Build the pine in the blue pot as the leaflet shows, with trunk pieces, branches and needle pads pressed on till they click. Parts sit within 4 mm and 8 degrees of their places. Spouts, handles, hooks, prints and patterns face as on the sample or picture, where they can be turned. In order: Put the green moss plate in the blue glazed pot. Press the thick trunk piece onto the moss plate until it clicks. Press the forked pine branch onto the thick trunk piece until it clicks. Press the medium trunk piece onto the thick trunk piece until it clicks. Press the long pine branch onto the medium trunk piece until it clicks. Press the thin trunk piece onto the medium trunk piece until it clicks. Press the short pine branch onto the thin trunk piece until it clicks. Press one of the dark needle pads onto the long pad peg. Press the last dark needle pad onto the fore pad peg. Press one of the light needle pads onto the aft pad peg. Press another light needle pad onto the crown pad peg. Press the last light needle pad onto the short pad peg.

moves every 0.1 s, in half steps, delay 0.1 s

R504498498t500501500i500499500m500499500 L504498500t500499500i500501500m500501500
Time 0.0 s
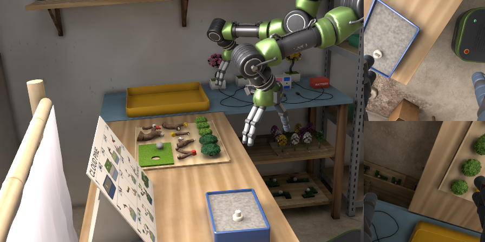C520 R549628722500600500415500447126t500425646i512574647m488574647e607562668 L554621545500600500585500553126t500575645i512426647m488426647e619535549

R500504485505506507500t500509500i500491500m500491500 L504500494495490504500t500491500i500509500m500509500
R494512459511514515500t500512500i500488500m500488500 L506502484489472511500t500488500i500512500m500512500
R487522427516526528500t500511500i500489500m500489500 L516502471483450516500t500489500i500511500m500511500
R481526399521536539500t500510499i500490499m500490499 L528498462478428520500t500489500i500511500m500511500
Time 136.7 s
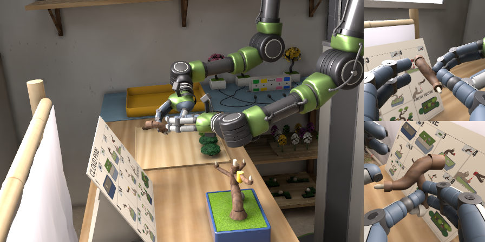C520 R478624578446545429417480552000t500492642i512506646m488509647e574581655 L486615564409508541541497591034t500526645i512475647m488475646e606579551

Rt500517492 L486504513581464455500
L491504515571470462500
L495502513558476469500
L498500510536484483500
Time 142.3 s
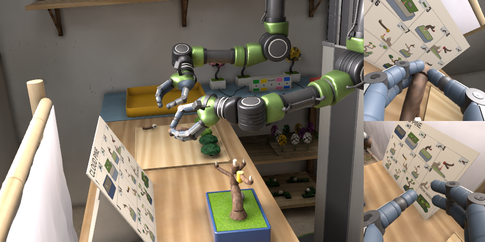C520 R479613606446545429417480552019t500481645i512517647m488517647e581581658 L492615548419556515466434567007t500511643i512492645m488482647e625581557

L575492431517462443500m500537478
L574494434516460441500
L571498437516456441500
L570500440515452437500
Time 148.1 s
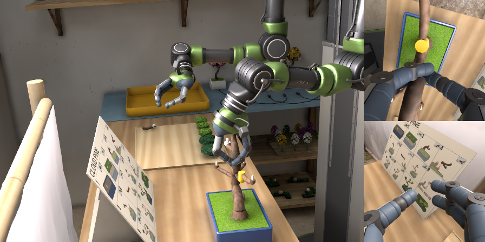C520 R479613606446545429417480552019t500481645i512517647m488517647e581581658 L526627514506600506403508476000t500508641i512503639m488478647e617581553

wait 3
L502494506t500484492i500505497m500520493
L502496506t500501500i500501500m500501500
Lt500501500i500499500m500499500
Lt500502500i500498500m500498500
Lt500502500i500496500m500496500
R500500506501500502500t500496500i500504500m500504500 Lt500509501i500484503m500493499
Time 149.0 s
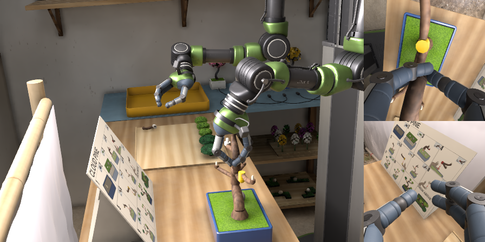C520 R479613606446545429417480552019t500481645i512517647m488517647e581581658 L526627514506600506403507477005t500511641i512502640m488476647e617581553

R500500530509498511500 L502496506501502502500t500518503i500470506m500490499
R500500563521494524500 L504492505t500515503i500464506m500494499
R499498600536488539500 L509486505503504503500t500510503i500464505m500500499
R495498628547482550500 L507476501503504503500i500474502m500504500
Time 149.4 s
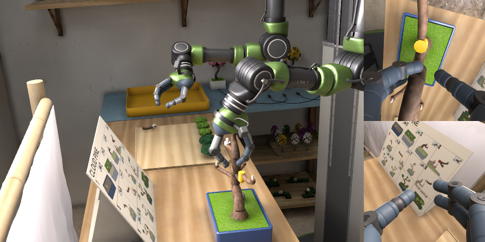C520 R478613612443545431418470548026t500478645i512521647m488521647e583581658 L526626514506600506403507478037t500526644i512476645m488468647e618581553

R491500643558472556500 L503460497t500502501i500498501
R485502650563464556500 L497442493501502502500i500508500
R480502654568454554500 L488422488497506503500i500511500
R476502655571446550500 L480408483493510505500i500507500
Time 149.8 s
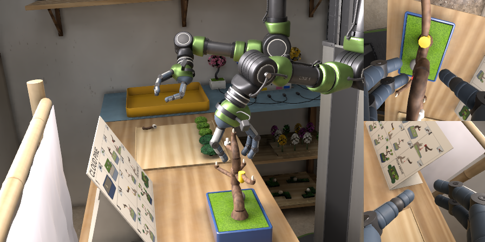C520 R476613636439547436428433519027t500477645i512521647m488521647e581581658 L527619514504600507402506480042t500529645i512467646m488472647e616580552

R473500657576438546500 L468396476490518507500
R470502656577434539500 L457390470485522506500
R465502654579430532500 L450386463482528508500
R460504652579426523500 L444386459478530509500
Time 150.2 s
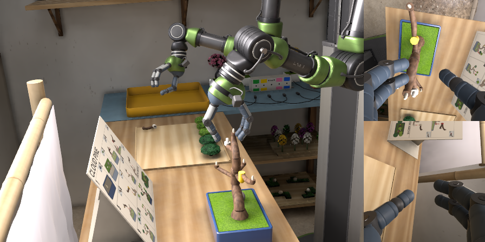C520 R472614662448559438452420464027t500477645i512521647m488521647e571581662 L520602509501600500401501490040t500529645i512472646m488472647e607578547

R456504649580426514500 L443388457476532510500
R454504648580426505500 L444392461477530512500
R451506647578430495500 L453406466480528509500
R448506645577432487500 L462424472483522507500
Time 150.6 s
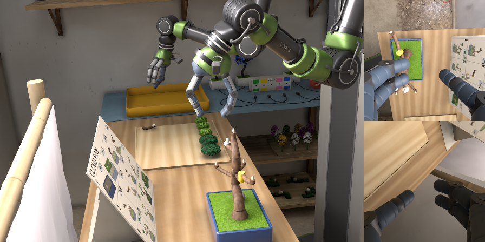C520 R464616688467581452485445418027t500477645i512521647m488521647e556577668 L510583502494599487400495508040t500529645i512472646m488472647e595574541

R447508642572438480500 L477452481489514505500
R448508635568444476500
R455508614559454475500
R463506592547464478500
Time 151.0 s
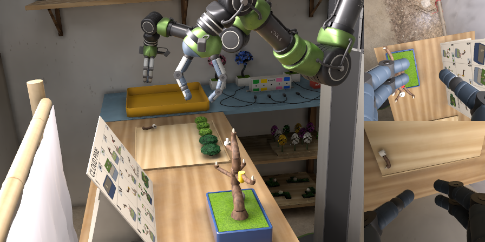C520 R456618713490598481514482403027t500477645i512521647m488521647e541571674 L506575499490598481402493517040t500529645i512472646m488472647e591572539

R476502556531478485500
R489500526
hold
hold
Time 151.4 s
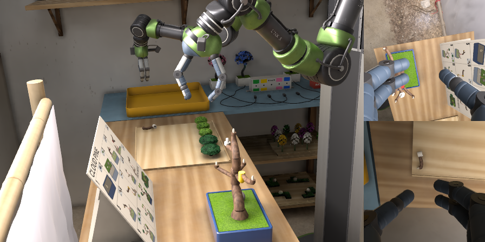C520 R452619723501600497526497403027t500477645i512521647m488521647e537568676 L506575499490598481402493517040t500529645i512472646m488472647e591572539

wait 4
L504498498
R502496499
hold
hold
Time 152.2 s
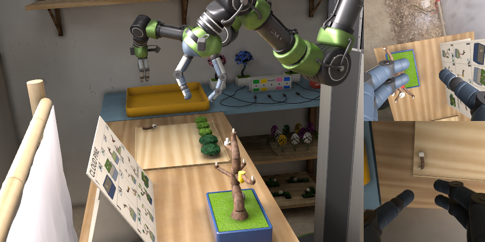C520 R452619723500600497526497403027t500477645i512521647m488521647e537568675 L506575499490598481402493517040t500529645i512472646m488472647e591572539

R504500498 L504502498
R504508498e497510499 L504510498e499510498
R504522498e497522499 L504524498e499522498
R502536499e497538499 L504538498e497538499
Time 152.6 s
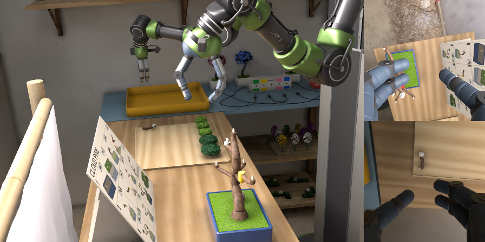C520 R452621723500600497526497403027t500477645i512521647m488521647e537570675 L506576499490598481402493517040t500529645i512472646m488472647e591573539

R502548499e497546499 L504550498e499548498
R502560499e497552499 L502560499e503554501
R502560499e497552499 L502562499e503554501
R504556498e497552499 L504558498e500552500
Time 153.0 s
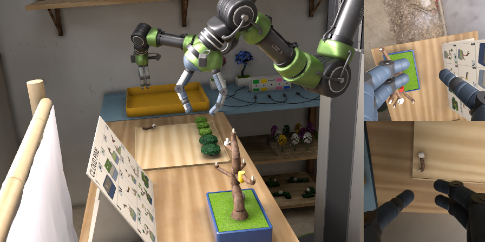C520 R452631723501600497526497403027t500477645i512521647m488521647e537578675 L506586499490598481402493517040t500529645i512472646m488472647e592582539

R502550499e497552499 L504552500e500552500
R502550499e497552499 L504550498e497552499
R502550499e497552499 L504552498e497552499
R502550499e497552499 L502552499e497552499
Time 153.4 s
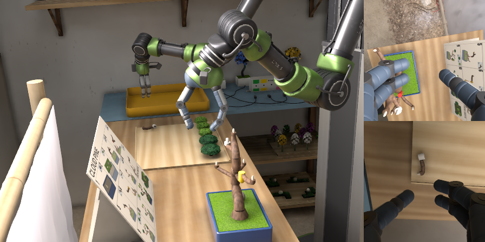C520 R452640723500600497526497403027t500477645i512521647m488521647e536587675 L506596499490598481402493517040t500529645i512472646m488472647e592591539

R504550498e498552501 L502552499e497552499
R504550498e498552501 L502552499e497552499
R504550500e498552501 L504550498e497552499
R503550501e498552501 L504552498e499552498
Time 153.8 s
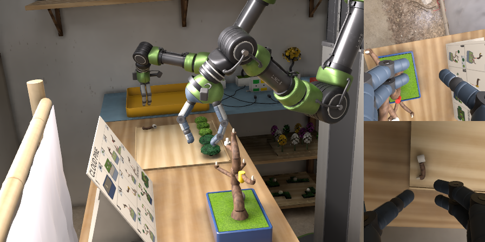C520 R452649723501600497526497403027t500477645i512521647m488521647e537597675 L506605499490598481402493517040t500529645i512472646m488472647e592600539

R502550499e497552499 L504552498e497552499
R502548499e497552499 L504550498e497552499
R502548499e497552499 L502550499e497552499
R502546499e497552499 L502548499e497550497
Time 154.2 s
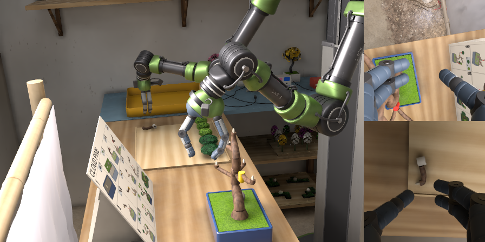C520 R452658723500600497526497403027t500477645i512521647m488521647e537606675 L506614499490598481402493517040t500529645i512472646m488472647e592610539

R502542499e497552499 L503542501e494550496
R502530499e497542499 L504530500e492540497
hold
hold
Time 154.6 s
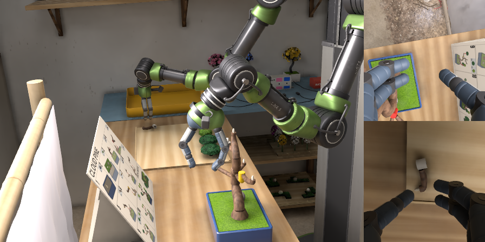C520 R452664723500600497526497403027t500477645i512521647m488521647e536613676 L506620499490598481402493517040t500529645i512472646m488472647e591617539

hold
hold
R504500498 L502502499
hold
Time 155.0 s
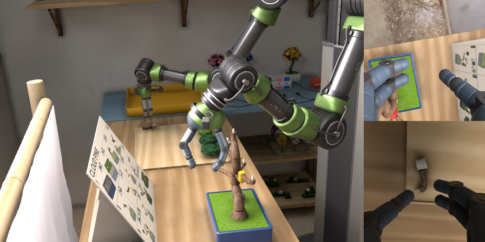C520 R452664723500600497526497403027t500477645i512521647m488521647e536613676 L506620499490598481402493517040t500529645i512472646m488472647e591617539

hold
R502510499
R504522500
R504538500502502499500
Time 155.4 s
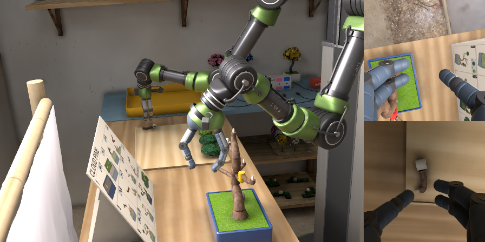C520 R452666723501600497526497403027t500477645i512521647m488521647e537613675 L506620499490598481402493517040t500529645i512472646m488472647e591617539

R504544500
R504544498
R502540499t500503500i500497500m500497500
R504532498t500504500i500495500m500495500
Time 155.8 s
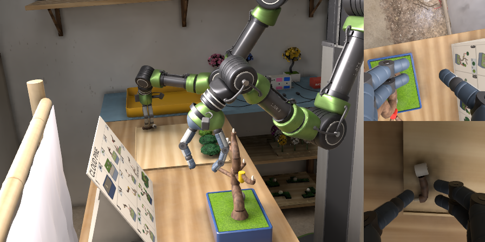C520 R452674723501600498525498403026t500478645i512521647m488521647e537613675 L506620499490598481402493517040t500529645i512472646m488472647e591617539

R502526499t500504500
R502514499t500504500i500495500m500495500
Rt500504500i500495500m500495500
Rt500504500i500495500m500495500
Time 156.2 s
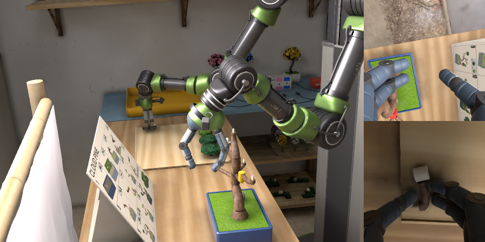C520 R452677723501600498525498403014t500483645i512514647m488514647e536613675 L506620499490598481402493517040t500529645i512472646m488472647e591617539

Rt500504500i500495500m500495500
Rt500504500i500495500m500495500
Rt500504500i500495500m500495500
Rt500499500i500499500m500495500
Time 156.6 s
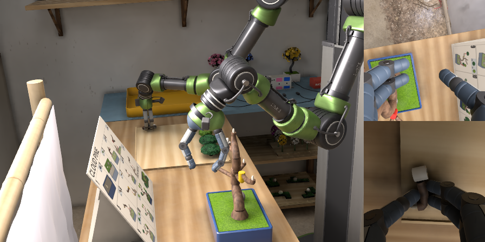C520 R452677723501600498525498403007t500486646i512510647m488510647e536613675 L506620499490598481402493517040t500529645i512472646m488472647e591617539

Rt500504498i500497498m500497498
R504494498t500509497i500493497m500494497
R504484498t500513494i500490495m500492495
R504462498t500512495i500491496
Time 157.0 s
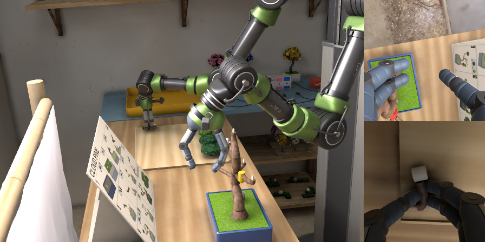C520 R452676723501600498525498403005t500487645i512509646m488509646e536613675 L506620499490598481402493517040t500529645i512472646m488472647e591617539

R502444499i500490496m500491496
R502434499m500490496
R502434499
R502452499
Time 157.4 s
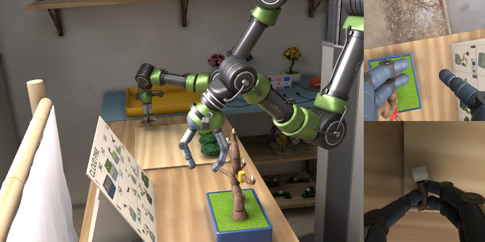C520 R452667723501600498525498403004t500488644i512509646m488509646e537614675 L506620499490598481402493517040t500529645i512472646m488472647e591617539

hold
hold
hold
hold
R510486476490504507500 L500492520493514509500t500495500i500504500m500505500
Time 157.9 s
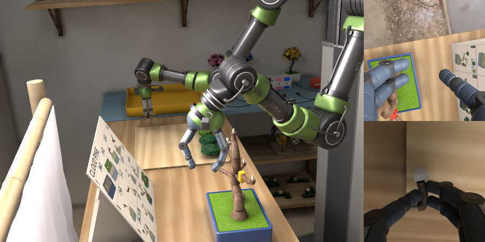C520 R452664723501600498525498403004t500488644i512509646m488509646e536613675 L506620499490598481402493517040t500529645i512472646m488472647e591617539

R518476449479510513500 L495484545484530520500
R527464415465514521500 L489474576475550532500i500504500
R533458393454518526500 L486468595470562541500t500497499i500502500
R533452378444522528500 L482466607466570547500t500491497i500507498m500507498
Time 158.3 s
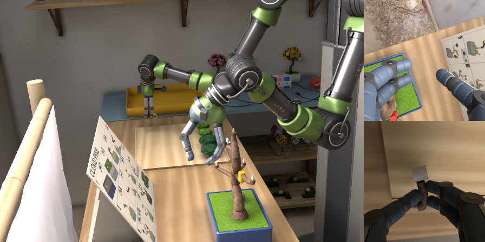C520 R455659711490598482519484403004t500488644i512509646m488509646e543617673 L503616509470592474411482541031t500524645i512476646m488477647e599621545

R534450369438526524500 L480468613463574550500t500498500i500501500m500502500
R532448365435528521500 L479470615461574551500t500502501i500500501m500499500
R529450364431530516500 L479470615461574551500m500497501
R528450365429532511500 L479472615461574551500
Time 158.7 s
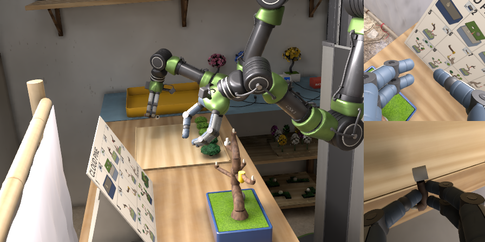C520 R460650688472583452508452413004t500488644i512509646m488509646e554622669 L499611529434572476444475579028t500523645i512477647m488478646e612625552

R528450365424532506500 L478472618459576552500
R525450364424534500500 L478474618459576552500
R524452362422534494500 L477476620459576552500
R522452361420532486500 L479478620459574552500
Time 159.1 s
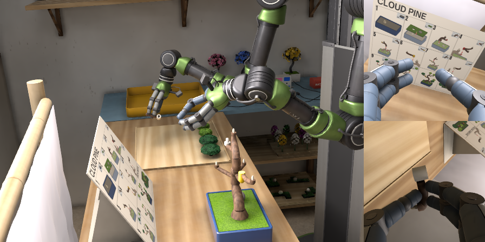C520 R464641664458556428494420441004t500488644i512509646m488509646e562624665 L494605550410544497490488599029t500524645i512477647m488477647e618626555

R522452361418530480500 L480480617460572549500
R521452359417528474500 L483482603464562543500
R519454360419526467500 L486486586472550536500
R519452360420522460500 L492490553483532522500
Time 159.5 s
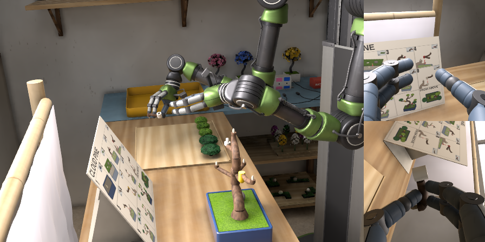C520 R467632636449522417472404492004t500488644i512509646m488509646e570626661 L490602571406520527530514594030t500524645i512477647m488477647e614625555

R519452360422518455500 L498496527
R521452359423512450500 L500496506497506503500
R521454359425506445500
R521454359429498439500
